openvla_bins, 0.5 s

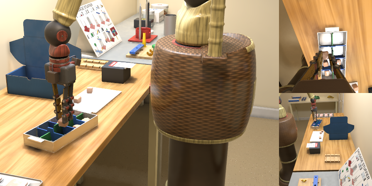R -255 73 1435, -1 93 37, -87 -18 46, 23. Camera 673, 1 -94 -35

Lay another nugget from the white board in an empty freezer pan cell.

128 130 130 128 127 129 44
